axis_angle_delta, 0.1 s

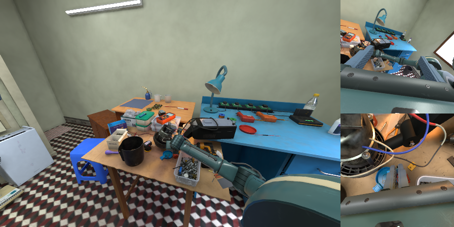R 602 -352 62, 59 -30 -75, -49 -87 -5, 6. L 331 104 545, 17 -98 -8, -96 -19 22, 110. Camera 110 -45 576, 79 -44 -42, -49 -87 0

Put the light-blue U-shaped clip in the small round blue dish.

right position: -0.1 0.3 0.1; rotation: -0.43 -0.90 0.09 0.5; gripper: 0.7
left position: 0.0 0.0 0.0
